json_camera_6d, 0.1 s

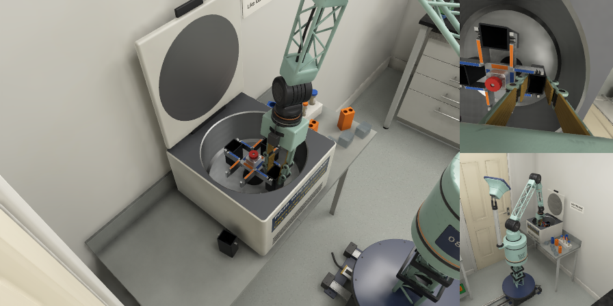R 156 70 1208, -4 72 69, 74 49 -47, 43. Base. Camera 1167, -6 -64 -77
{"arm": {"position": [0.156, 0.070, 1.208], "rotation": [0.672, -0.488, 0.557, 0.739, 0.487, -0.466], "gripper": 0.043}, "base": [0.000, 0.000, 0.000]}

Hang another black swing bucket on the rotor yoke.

{"arm": {"position": [0.156, 0.071, 1.210], "rotation": [0.672, -0.488, 0.557, 0.739, 0.487, -0.466], "gripper": 0.057}, "base": [0.000, 0.000, 0.000]}
